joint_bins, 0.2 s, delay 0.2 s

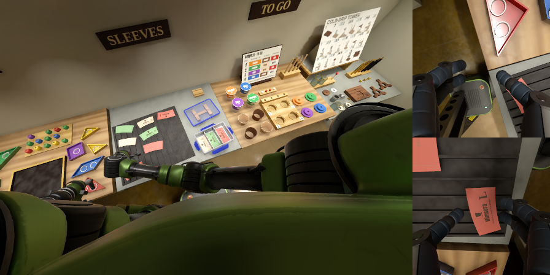R joints -68 34 57 -33 -68 -121, 366 342 79, 0 0 -100, -96 -28 0, 51, tips 0 -34 145, 12 34 147, -12 33 147. L joints 71 -11 129 37 -101 101, 242 522 153, 1 21 -98, 96 -27 -5, 44, tips 0 31 146, 12 -30 147, -12 -30 147. Torso joints 743. Base. Camera 91 -10 866, 40 -10 -91, -23 -97 0

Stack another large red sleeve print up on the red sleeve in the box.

128 128 114 125 140 136 103 128 128 128 128 128 128 128 128 128 128 128 128 128 128 128 89 128 128 128 128 128 128 128 128 128 128 128 128 128
